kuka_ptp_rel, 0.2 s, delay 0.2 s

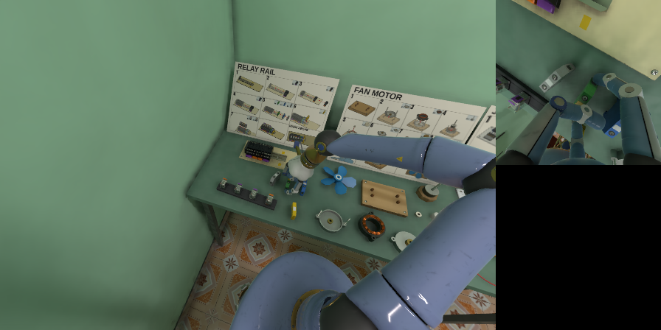R joints 38 56 71 116 128 -44 -29, 457 185 30, -1 33 -94, -4 -94 -33, 52, tips 0 28 103, 33 15 149, -34 15 149. Torso joints 471. Base. Head 20 53. Camera 10 177 687, 57 21 -80, 35 -94 0

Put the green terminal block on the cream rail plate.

PTP_REL {A1 0.98, A2 -0.73, A3 3.47, A4 -2.63, A5 2.93, A6 -4.35, A7 -2.39}
GRIP(37.0)
